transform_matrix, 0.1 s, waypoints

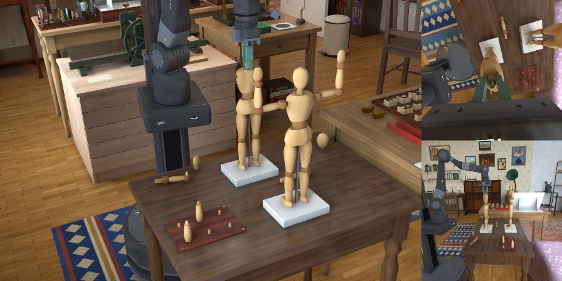R 491 179 1132, 0 0 -100, 100 0 0, 20. Base. Camera 1894 -256 1638, -87 19 -46, 24 97 -5
matrix: -0.003 1.000 0.001 0.491 1.000 0.003 0.002 0.179 0.002 0.001 -1.000 1.132; gripper: 0.020
base: 0.000 0.000 0.000

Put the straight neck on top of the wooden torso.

matrix: -0.003 1.000 -0.003 0.491 1.000 0.003 -0.002 0.179 -0.002 -0.003 -1.000 1.132; gripper: 0.031
base: 0.000 0.001 0.000
